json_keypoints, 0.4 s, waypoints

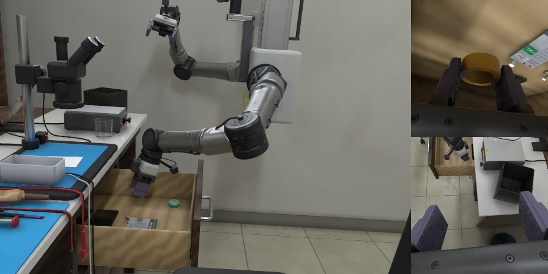R 462 -82 556, 13 82 -56, 97 2 25, 94. L 457 422 73, 32 12 -94, -34 94 0, 46. Base. Camera 259 1511 565, -1 -96 -27, -100 -1 6
{"right": {"points": [446.0, -179.5, 623.9, 406.6, -82.8, 541.7, 516.9, -80.5, 570.6]}, "left": {"points": [418.2, 407.2, 185.5, 445.8, 452.5, 72.9, 468.5, 390.6, 72.9]}, "base": [0.0, 0.0, 0.000]}

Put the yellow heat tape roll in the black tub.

{"right": {"points": [445.9, -179.3, 623.8, 406.5, -82.6, 541.6, 516.7, -80.3, 570.5]}, "left": {"points": [384.6, 415.9, 336.1, 405.0, 454.9, 221.2, 432.5, 408.5, 223.0]}, "base": [-0.1, 0.0, 0.000]}
